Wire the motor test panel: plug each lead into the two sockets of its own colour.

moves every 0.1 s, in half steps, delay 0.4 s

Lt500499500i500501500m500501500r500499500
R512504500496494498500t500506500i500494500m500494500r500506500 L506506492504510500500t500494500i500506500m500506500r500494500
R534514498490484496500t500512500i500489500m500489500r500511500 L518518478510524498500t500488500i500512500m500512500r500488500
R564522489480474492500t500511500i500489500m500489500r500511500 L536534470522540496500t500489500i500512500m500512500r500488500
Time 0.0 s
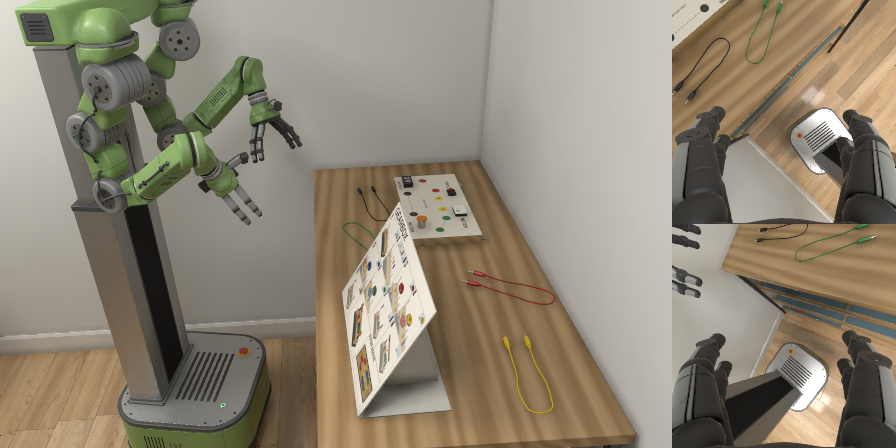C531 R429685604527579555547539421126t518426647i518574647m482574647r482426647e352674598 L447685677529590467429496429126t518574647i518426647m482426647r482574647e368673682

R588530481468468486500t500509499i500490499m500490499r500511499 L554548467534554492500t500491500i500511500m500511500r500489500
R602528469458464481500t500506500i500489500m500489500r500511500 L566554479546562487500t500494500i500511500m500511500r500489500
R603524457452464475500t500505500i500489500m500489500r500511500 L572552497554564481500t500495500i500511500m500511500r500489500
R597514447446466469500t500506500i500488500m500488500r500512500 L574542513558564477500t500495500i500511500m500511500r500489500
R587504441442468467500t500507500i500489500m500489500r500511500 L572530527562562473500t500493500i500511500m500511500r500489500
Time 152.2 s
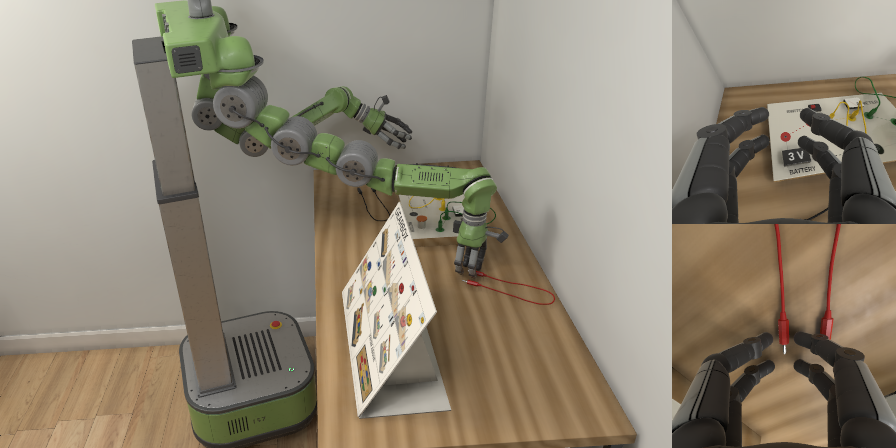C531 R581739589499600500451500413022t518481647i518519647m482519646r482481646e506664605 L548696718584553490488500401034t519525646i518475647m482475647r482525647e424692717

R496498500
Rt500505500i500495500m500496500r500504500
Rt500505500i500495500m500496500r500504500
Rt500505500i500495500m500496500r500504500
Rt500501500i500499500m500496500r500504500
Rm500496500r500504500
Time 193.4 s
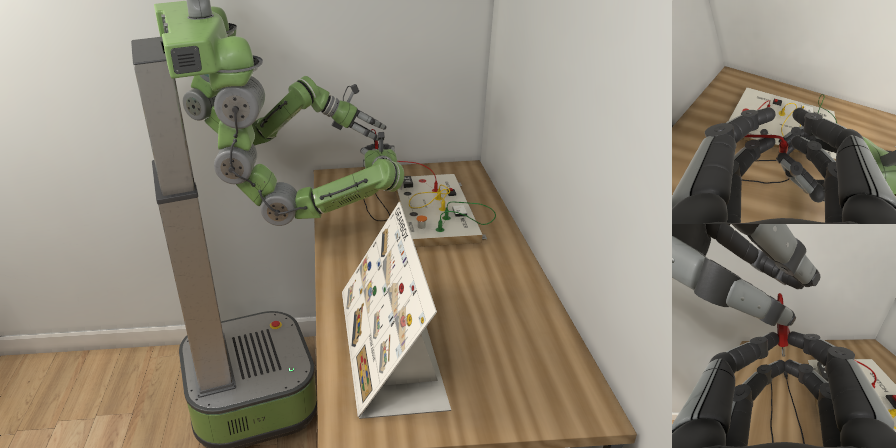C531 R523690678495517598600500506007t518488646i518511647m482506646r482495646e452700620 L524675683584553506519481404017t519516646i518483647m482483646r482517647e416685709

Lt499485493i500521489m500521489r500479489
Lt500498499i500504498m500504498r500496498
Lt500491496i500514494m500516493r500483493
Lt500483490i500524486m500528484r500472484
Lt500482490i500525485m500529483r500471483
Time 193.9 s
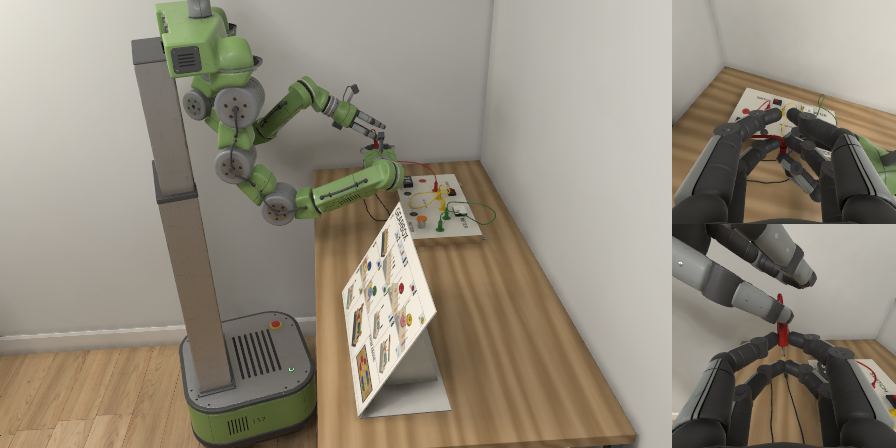C531 R523690678495517598600500506007t518488646i518511647m482506646r482495646e452700620 L524675683584553506519481404002t519509646i518491645m482490646r482509646e416685709

Lt500503502i500495503m500499501r500502501
Lt500504502m500499502r500502502
Lm500499502
Lr500501501
hold
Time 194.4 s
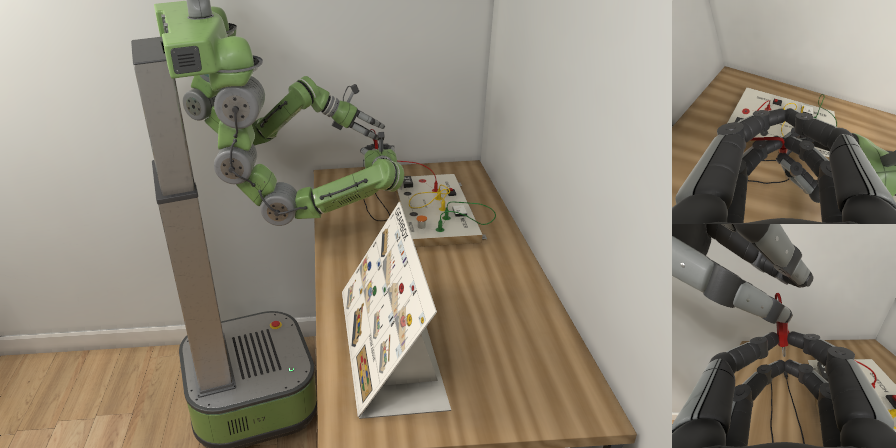C531 R523690678495517598600500506007t518488646i518511647m482506646r482495646e452700620 L524675683584553506519481404000t519506645i518496644m482491645r482508645e416685709

Lr500499499
Lm500501499
hold
hold
Rt500506498i500492497m500493497r500507497
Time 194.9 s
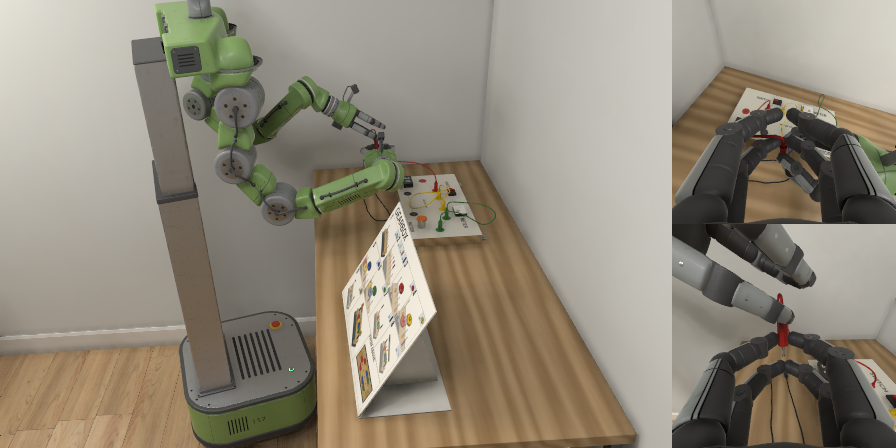C531 R523690678495517598600500506007t518488646i518511647m482506646r482495646e452700620 L524675683584553506519481404003t519510646i518491647m482490647r482511647e416685709

Rt500501500i500499500m500499500r500501500 Lr500499500
Rt500499500i500501500m500501500r500499500
Rt500498500i500502500m500501500r500499500 Lr500498500
Rt500498499i500502499m500502499r500498499 Lm500501499
Rt500497500i500502500m500503500r500498500
Rt500494500i500506500m500510500r500489500 Lm500502499
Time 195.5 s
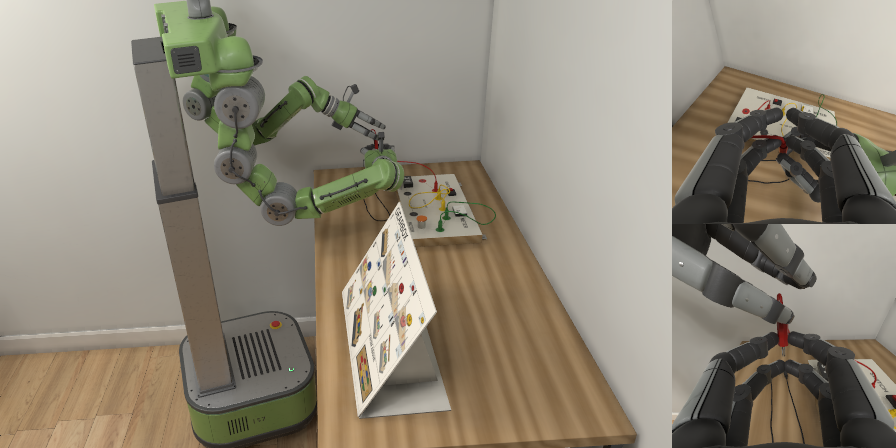C531 R523690678495517598600500506008t518487647i518512647m482507646r482495646e452700620 L524675683584553506519481404003t519510646i518491647m482490647r482510647e416685709

Rt500496500r500489501 Lr500499499
Rt500498500
hold
Rm500502501r500498500
Lm500503500
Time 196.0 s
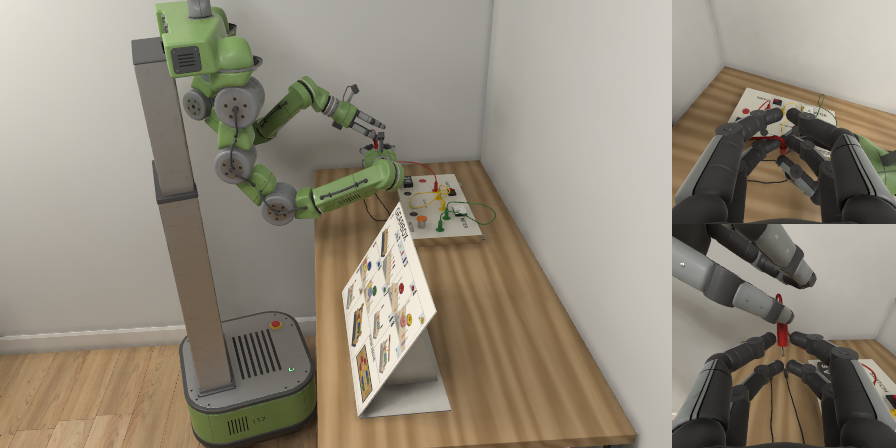C531 R523690678495517598600500506016t518483646i518515647m482511646r482490646e452700620 L524675683584553506519481404003t519510646i518491647m482490646r482510647e416685709

R498502500 L498496500
R498508500 L498490500r500498499
R498516500 L498484500
R496524498 L500478502500498500500
R496518490500502500500 L518492518502498500500m500502499
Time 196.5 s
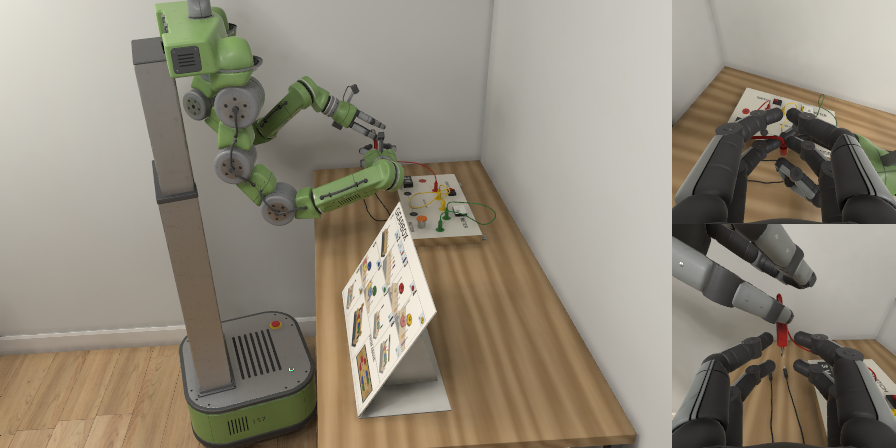C531 R523690678495517598600500506022t518481646i518519647m482519647r482481647e452700620 L524675683584553506519481404003t519510646i518491647m482490647r482510647e416685709

R496502478 L549522543506498502500
R494488476 L571546559508502504500
R492484482 L579556563512508502500
R492482490500498500500 L579560561514512502500m500502499
R490484494500496500500 L577562561514514500500
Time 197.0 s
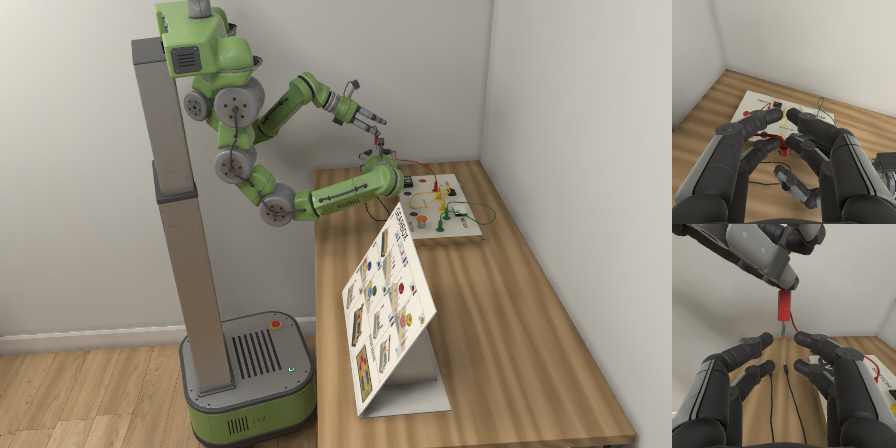C531 R523695677495517598600500505022t518481646i518519647m482519647r482481647e451701620 L526672684584553507520482404003t519510646i518491647m482490647r482510646e418684708

R492486494 L577562559512516498500r500497500
R494490494 L577564559510514496500
L571560555510510496500m500502499
L561554549508506496500
L546542537
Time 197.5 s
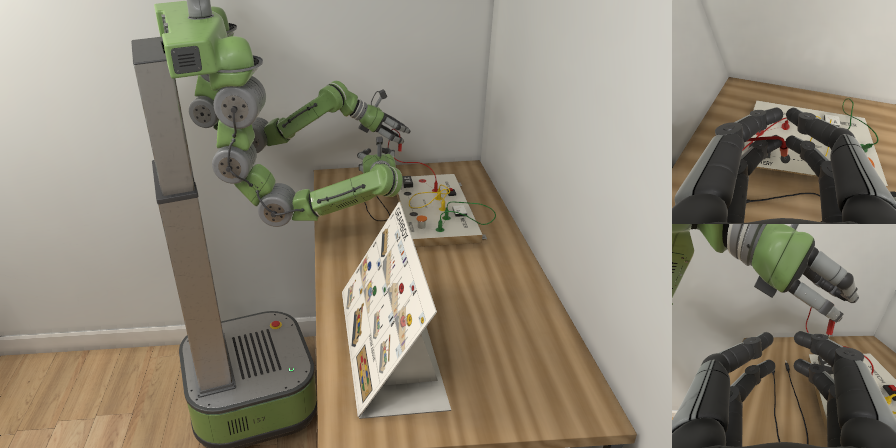C531 R522691672494517598600500506022t518481646i518519647m482519647r482481647e451700619 L547687699583555507514492401003t519510646i518491647m482490647r482510646e427686710

L528530526502500498500
R496498500 L514516514
Lm500503498r500498498
hold
hold
